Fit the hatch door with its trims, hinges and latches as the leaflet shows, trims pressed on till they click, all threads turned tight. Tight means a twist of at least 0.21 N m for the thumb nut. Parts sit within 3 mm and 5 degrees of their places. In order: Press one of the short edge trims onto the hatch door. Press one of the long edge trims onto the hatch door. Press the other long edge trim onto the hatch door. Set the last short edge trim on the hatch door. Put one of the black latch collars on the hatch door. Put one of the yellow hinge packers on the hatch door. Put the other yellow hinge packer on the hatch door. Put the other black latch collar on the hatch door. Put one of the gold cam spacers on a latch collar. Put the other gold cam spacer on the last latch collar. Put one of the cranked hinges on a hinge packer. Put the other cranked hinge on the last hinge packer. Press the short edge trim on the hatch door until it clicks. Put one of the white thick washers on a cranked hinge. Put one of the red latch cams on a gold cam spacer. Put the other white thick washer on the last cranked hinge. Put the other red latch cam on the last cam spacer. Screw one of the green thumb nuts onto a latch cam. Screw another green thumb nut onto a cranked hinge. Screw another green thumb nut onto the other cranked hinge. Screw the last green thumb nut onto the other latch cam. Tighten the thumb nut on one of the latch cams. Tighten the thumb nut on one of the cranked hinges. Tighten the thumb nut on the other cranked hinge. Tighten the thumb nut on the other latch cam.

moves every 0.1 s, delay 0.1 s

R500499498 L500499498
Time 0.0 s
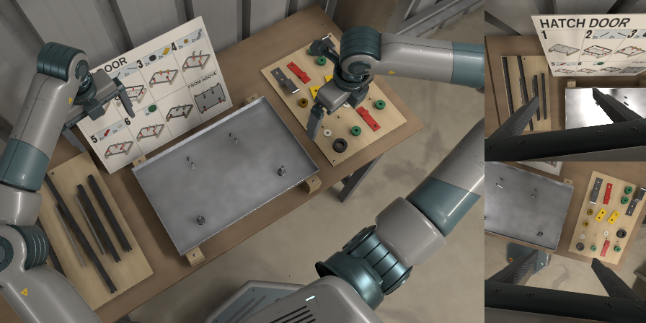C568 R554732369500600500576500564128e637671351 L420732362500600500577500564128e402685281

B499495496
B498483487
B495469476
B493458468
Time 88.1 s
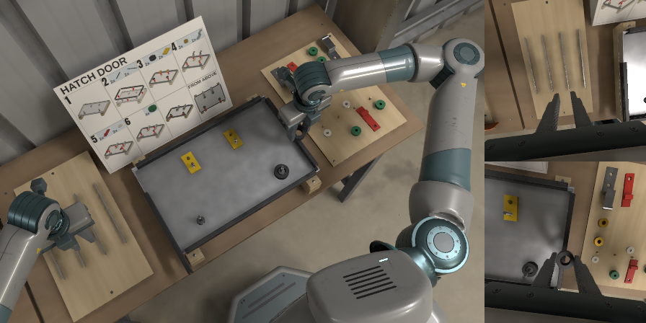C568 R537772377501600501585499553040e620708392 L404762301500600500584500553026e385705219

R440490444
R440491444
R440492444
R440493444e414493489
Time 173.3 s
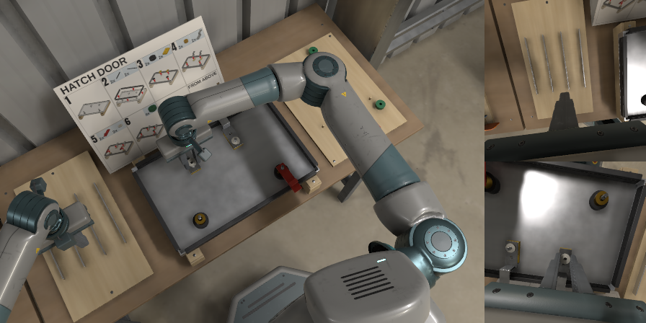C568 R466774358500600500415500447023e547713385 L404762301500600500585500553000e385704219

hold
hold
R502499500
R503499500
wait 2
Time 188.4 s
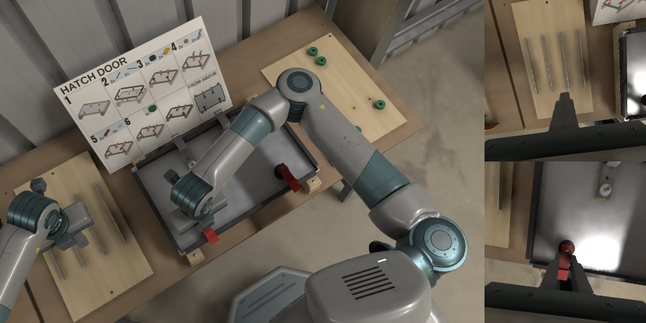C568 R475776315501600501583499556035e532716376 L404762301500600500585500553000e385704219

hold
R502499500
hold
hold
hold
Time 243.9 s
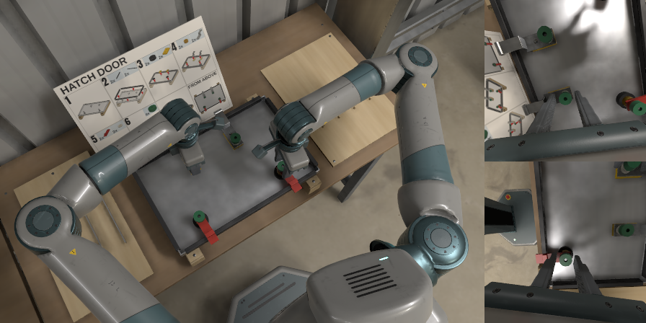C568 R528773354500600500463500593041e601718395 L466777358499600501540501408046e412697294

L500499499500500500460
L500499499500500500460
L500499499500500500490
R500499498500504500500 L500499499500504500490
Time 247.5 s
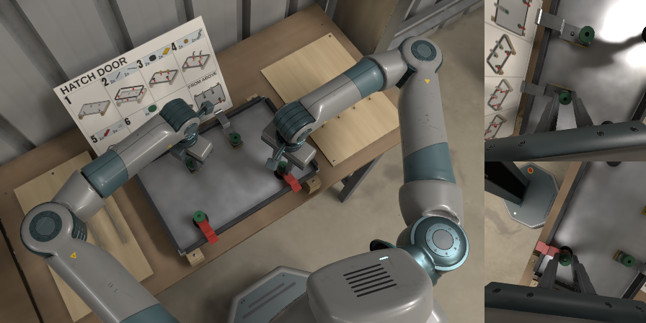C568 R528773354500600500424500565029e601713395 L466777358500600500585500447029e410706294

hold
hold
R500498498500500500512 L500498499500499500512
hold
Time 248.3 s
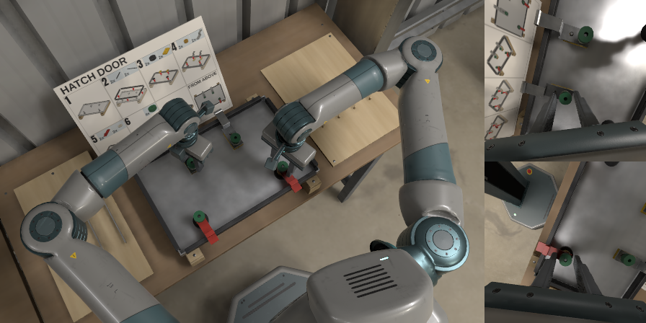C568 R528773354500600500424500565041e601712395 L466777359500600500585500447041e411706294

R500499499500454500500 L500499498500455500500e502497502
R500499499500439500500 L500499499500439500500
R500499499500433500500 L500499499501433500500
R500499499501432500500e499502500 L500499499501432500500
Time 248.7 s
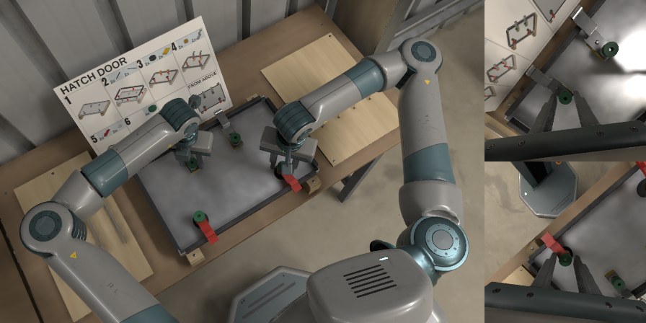C568 R528773354500600500400500508041e601714395 L466777358500600500600500506041e411705294

R500499498501431500500 L500499499501432500500
R500499498501431500500 L500499499500432500500
R500499499500431500500 L501499499500431499500e501497501
R500499499500431500500 L501500499500431499500
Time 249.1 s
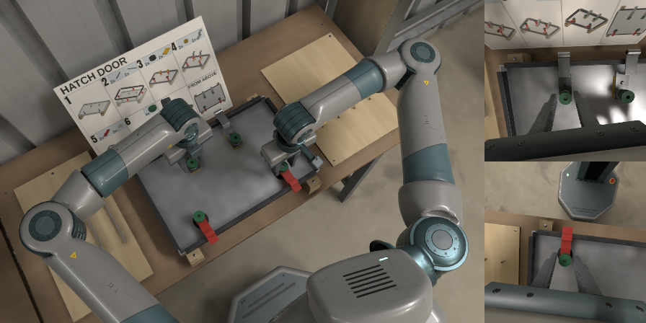C568 R528773354500600501420500440041e601714395 L466777358499600500571500570041e411705294

R500499499500431500500e501500500 L500500499501431500500
R500499498500431500500 L500499498501431500500
R500499499500431500500 L500499498501431500500
R500499499500431500500 L500499499500431500500
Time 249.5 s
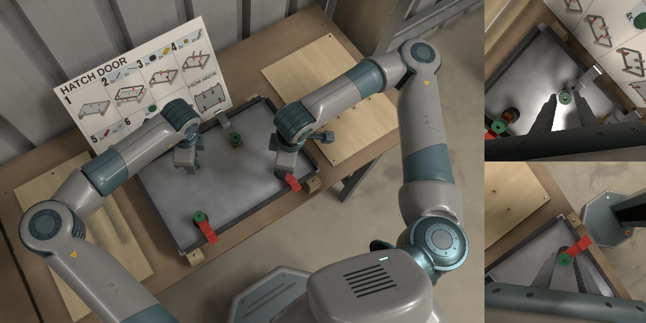C568 R528773354499600500490500400041e601715395 L466777358499600500496500600041e411703294

R500500499501431500500 L500499499500432499500e502496502
R500500499501432500500 L500499499500432500500
R500499499501432500500e500501500 L500499499501431500500
R500499498500431500500 L500499499501431500500
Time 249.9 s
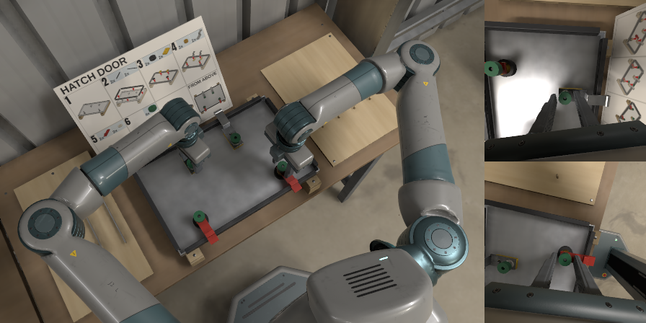C568 R528773354499600500574501433041e601716395 L466777358499600500418500557041e411702294

R500499499500431499500 L500499499501431500500
R501499499500431499500 L500499498501432500500
R500499499501431500500e500500500 L500500498501431500500
R500499498500431500500 L500499499500431500500
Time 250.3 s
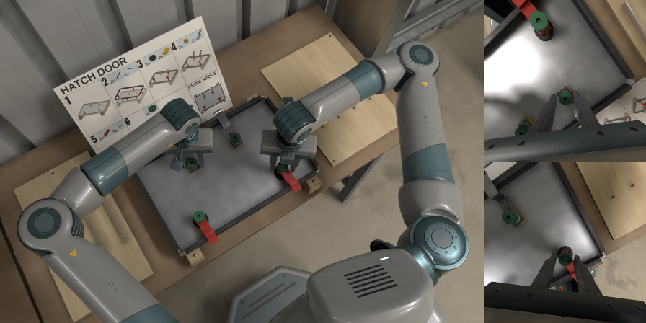C568 R528773354500600500600500509041e601717395 L466777358499600500403499478041e411701294

R500499498500431500500 L500499499500431499500e502495501
R500499499500431500500 L500499499500432499500
R500500499501431500500 L500499499501432500500
R500499499501431500500e499503500 L500499499501431500500
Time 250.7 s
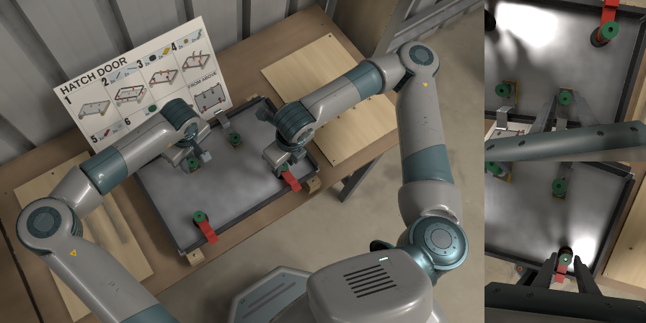C568 R528773354499600500560501580041e601717395 L466777359500600500450500413041e411699294

R500499499501431500500 L500499498500431500500
R500499499501431500500 L500499498500431500500
R500500499501435500500e500500500 L500499499500435500500
R500499499500454500500 L501499499500454500500
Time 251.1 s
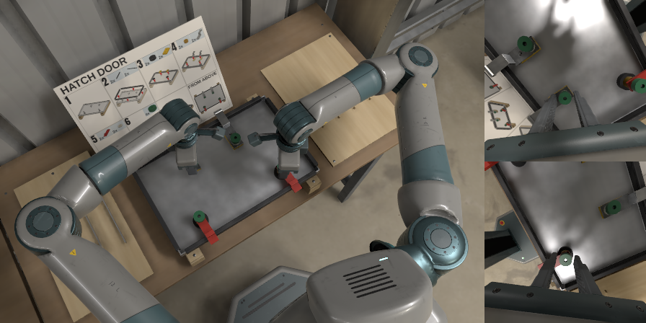C568 R528773354499600500483500598041e601718395 L466777358500600500530500405041e412697294

hold
L500499499
R500499499501499500460 L500499499500499500460
hold
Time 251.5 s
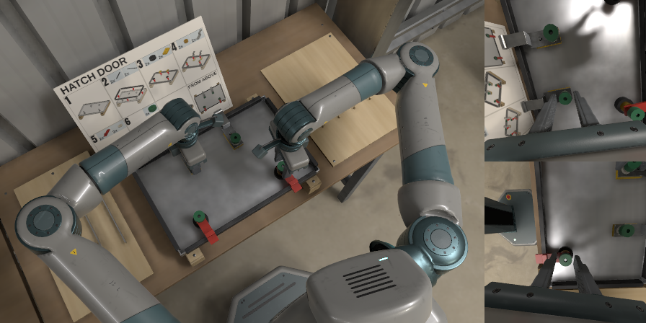C568 R528773354499600500463500593032e601717395 L466777358500600500549500413027e412697294

hold
R500500498500500500500
R500500498500504500500 L500499499501504500500
R500500498500523500500 L500499499500523500500
R500500498500545500500 L500499499500545500500
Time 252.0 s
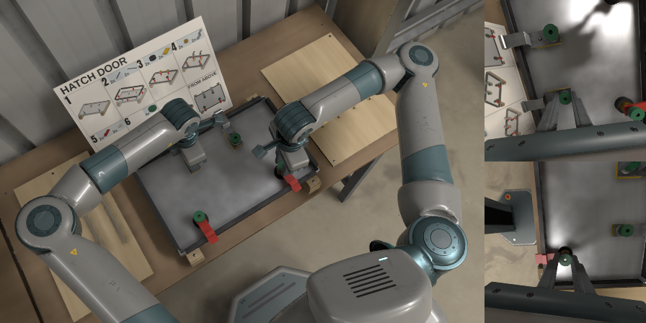C568 R528773354499600500466500594028e601717395 L466777358500600500546500411027e412697294

R500500498500561500500 L500499499500561500500e500504501
R500500498500567500500 L500499499500567500500
R500499498499569500500 L500499499500568500500
R500499498499569500500e501499500 L500499499500568500500
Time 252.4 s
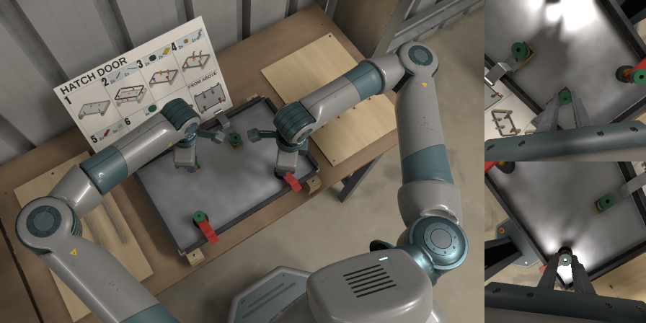C568 R528773354500600501534500594028e601717395 L466777358500600500477500403027e411699294

R500499498499569500500 L500499499500569500500
R500499498500569500500 L500499499500569500500
R500499498500569501500 L500499499500569500500
R500499498500569501500e501498500 L500499499500569500500
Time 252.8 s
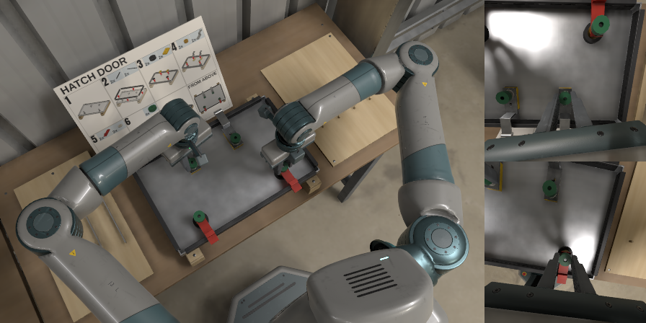C568 R528773354500600501588500547028e601717395 L466777358500600500419500442027e411700294

R500499498499569501500 L500499499500569501500
R500499498499569501500 L500499499500569501500e501502501
R500499498500569501500 L500499499500569501500
R500499498500568501500e501499500 L500499499500569501500
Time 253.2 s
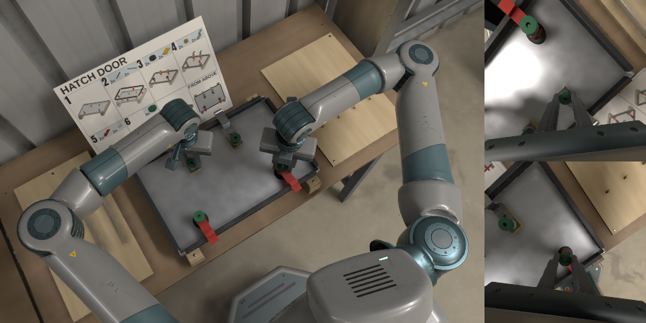C568 R528773354500600500590500457028e601716395 L466777358500600500405500531027e411702294

R500499498500568501500 L500499499500569501500
R500499498500569501500 L500499499500569501500
R500499498500569500500e500498500 L500499499500568500500
R500499498500569500500 L500499499500568500500
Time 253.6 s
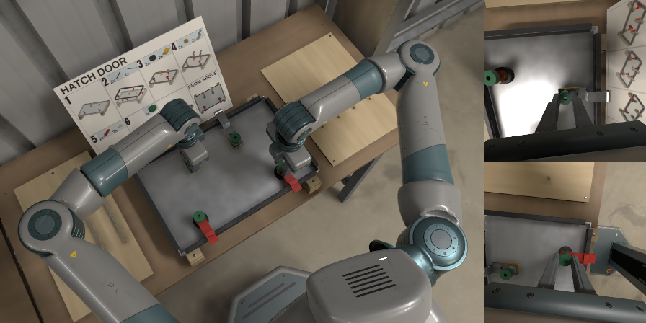C568 R528773354500600500540500408028e601716395 L466777358500600500449500586027e411703294

R500499498500569500500 L500499499500569500500
R500499498500569500500 L500499499500569501500
R500499498500569500500e502497501 L500499499500569501500
R500499498500569500500 L500499499500569501500
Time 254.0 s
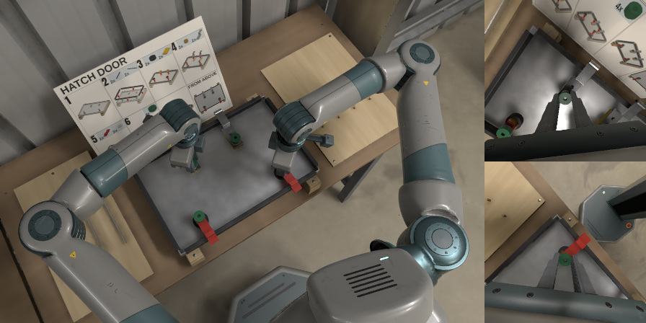C568 R528773354500600500459500409028e601715395 L466777358500600500529500596027e410704294

R500499498500569500500 L500499499500569501500
R500499498500569501500 L500499499500569501500e501499501
R500499498500569501500 L500498499500569501500
R500499498500569501500e501498500 L500498499500569501500
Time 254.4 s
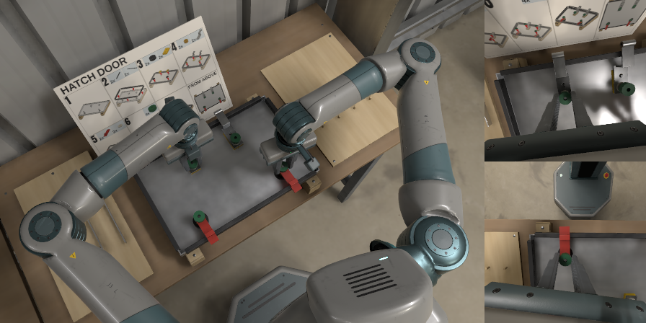C568 R528773354500600500402500479028e601714395 L466777358500600500594500534027e410705294

R500499498500569501500 L500498499500569501500
R500499498500565501500 L500498499500565501500
R500499498500545501500 L500498499500546501500
R500498498500524500500
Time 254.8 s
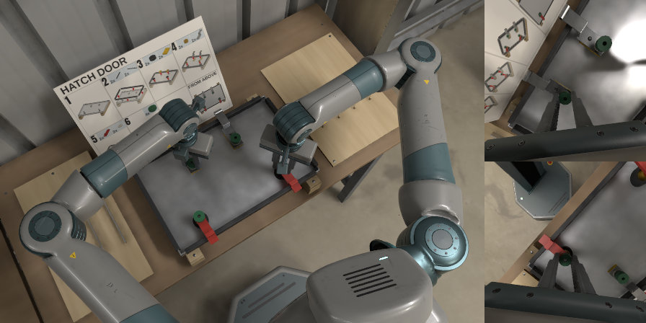C568 R528773354500600500417500555028e601714395 L466777358500600500590500456027e410706294

R500498498500508500500
hold
hold
R500498498500499500512 L500498499501500501514
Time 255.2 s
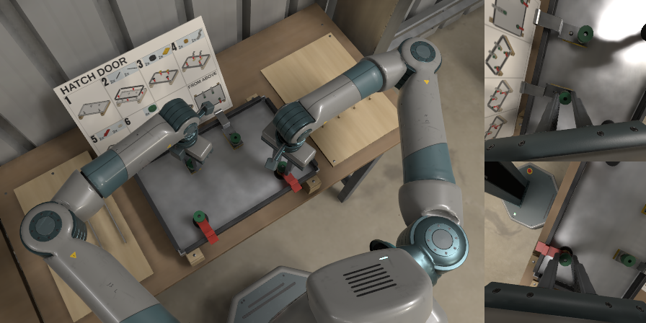C568 R528773354500600500424500565028e601714395 L466777358500600500584500446027e410706294

hold
hold
hold
R500500499500496500500 L500500499500497500500
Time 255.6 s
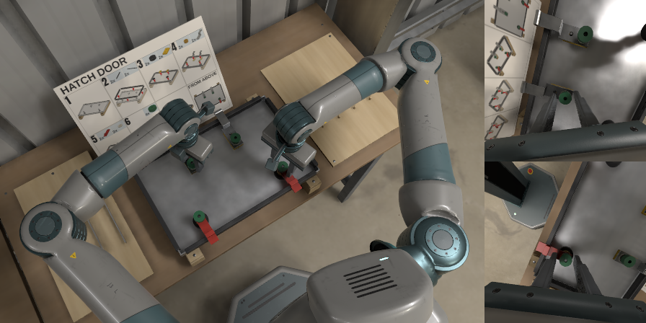C568 R528773354500600500424500565040e601713395 L466777358499600501584501446041e410706294

R500500499500477500500 L500500499500478500500
R500499499500455500500e500501500 L500500499500455500500
R500499499500439500500 L500499498500439500500e501499501
R500499499500433500500 L500499498500433499500
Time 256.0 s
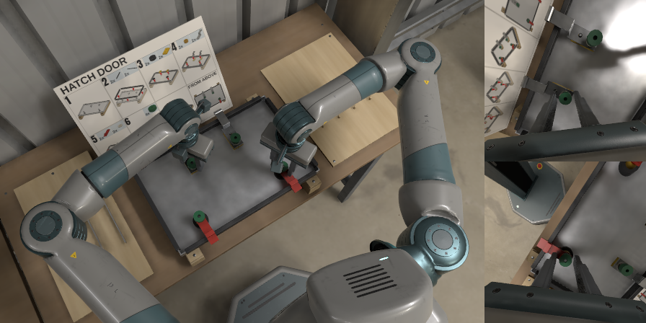C568 R528773354500600500411500545040e601714395 L466777359499600500594501466041e411706294

R500499499501432500500 L500498499501432499500
R500499499501432500500 L500500499501431500500
R500499499500431500500e501502500 L500500499500431500500e502497502
R500499499500431500500 L500499499500431500500
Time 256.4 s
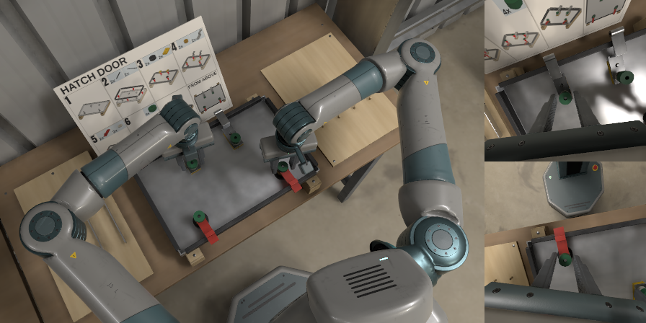C568 R528773354500600500406500467040e601714395 L466777358499600501589500545041e411705294

R501500499500431500500 L500499499500432499500
R501500498500431500500 L500499499501432500500
R500499498500431500500e500502500 L500499498501431500500
R500499499500431500500 L500499498501431500500
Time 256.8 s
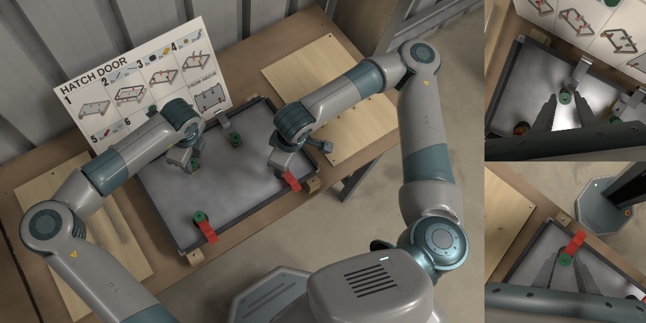C568 R528773354500600500471500404040e601715395 L466777359499600500518500598041e411704294

R500499499501431500500 L500499499501431499500e501498501
R500499499501432500500 L500499499501431499500
R500499499500431500500 L500499499500431500500
R500499499500431500500e501502500 L500500499500432500500
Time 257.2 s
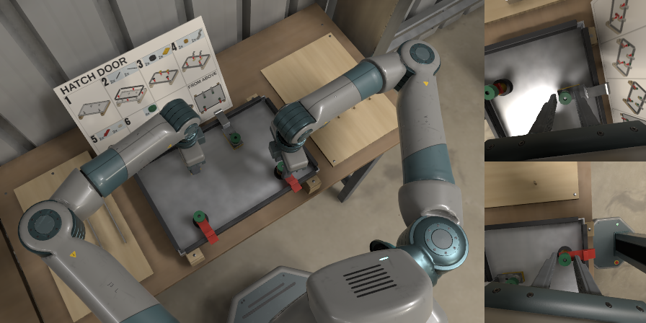C568 R528773354499600500550501414040e601716395 L466777358500600500439499579041e411703294

R500499499500431500500 L500499499500432500500e502497502
R500499499501431500500 L500499499501432500500
R500499498501431500500 L500498499501431500500
R500500498501431500500 L500500498501431500500
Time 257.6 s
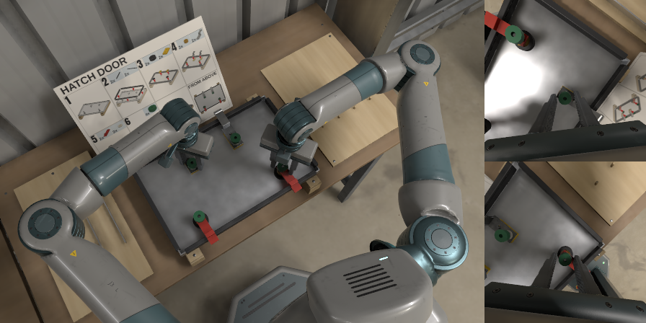C568 R528773354499600500598501479040e601716395 L466777359499600500400499510041e411701294

R500499499500432499500 L500500498500431500500e501495500
R500499499500432499500e498501500 L500500499500431500500
R500499499500431499500 L501499499500431500500
R500499499501431500500 L501498499501431500500
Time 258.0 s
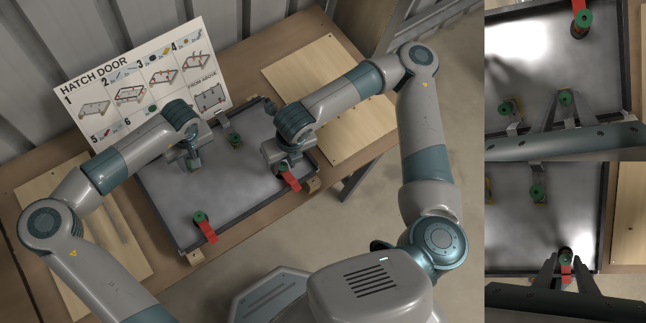C568 R528773354500600500587500549040e601717395 L466778358499600500419499441041e411700294

R500500499501431500500 L500499498501432500500
R500500498500431500500e500501500 L500499499501432500500
R500500498500431500500 L500499499500432500500
R500499499500435500500 L500499499500435499500
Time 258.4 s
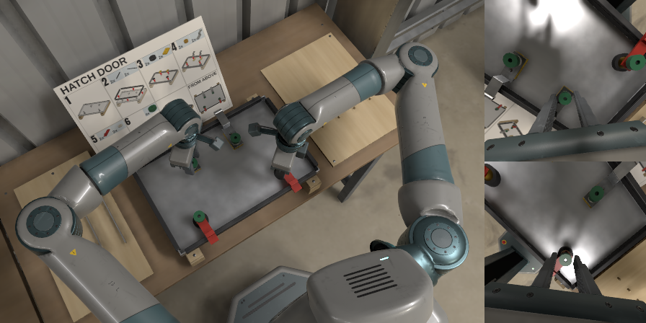C568 R528773354500600500512500599040e601717395 L466777358499600500499500400041e412698294

R501499499501454500500 L500499499500454500500
L500499499501476500500
hold
R500499499500499500460 L500499499500498500460
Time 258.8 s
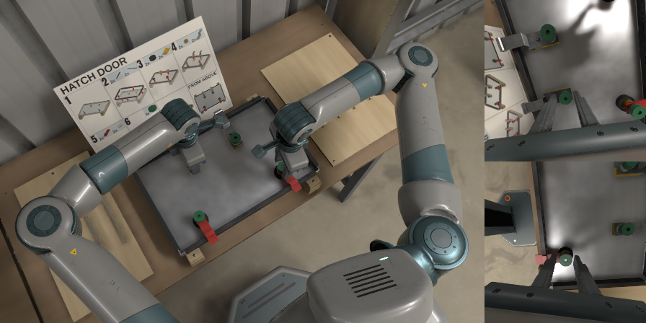C568 R528773354500600500464500593040e601718395 L466777359499600500547500412041e412698294

R500499499500500500500
L500499499
hold
R500499498500504500500 L500499499500504500500
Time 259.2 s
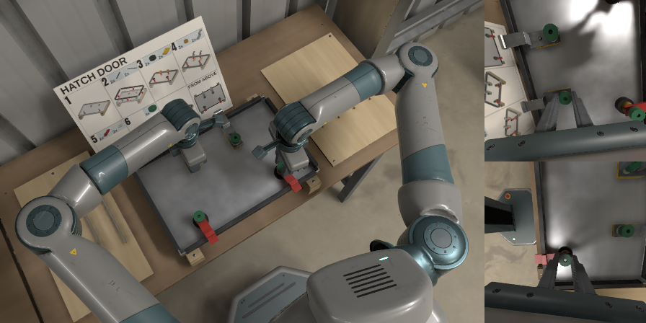C568 R528773354499600500462499593028e601718395 L466777358499600500548501412028e412697294

R500499498500523500500 L500499499500524500500
R500499498500545500500 L500499499500545500500
R501499498499561500500e502498500 L500499499500561500500
R501499498499567500500 L500499499500567500500
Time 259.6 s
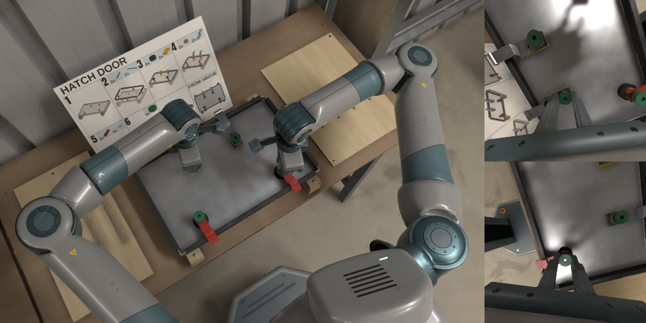C568 R528773354500600501503499600027e601718395 L466777358499600500508501400028e411699294

R501499498499569500500 L500499499500569500500
R501499498499570500500 L500499499499569500500e501505502
R501499498499570501500 L500499499499569501500
R501499498499570501500 L500499499500568501500
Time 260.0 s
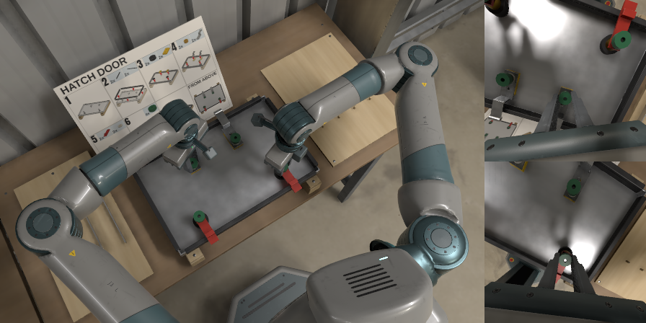C568 R528773354500600501576500565027e601717395 L466777358500600500432500427028e411700294

R501499497499570501500e500498499 L500499499500569501500
R501499497499569501500 L500499499500569501500
R500499497499569501500 L500499499500569501500e501502501
R500499497499570501500 L500499499500569501500
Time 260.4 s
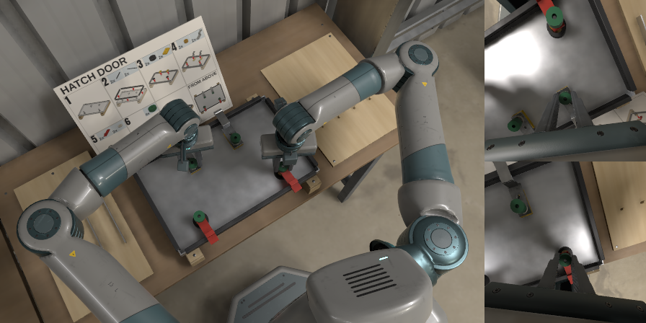C568 R528774355500600501599500489027e601716395 L466777358500600500400500501028e411702294

R500499497499570501500e502498500 L500499499500569501500
R500499497500570501500 L500499499500569501500
R500499497500569501500 L500499499500569501500
R500499498500569501500 L500499499500569501500
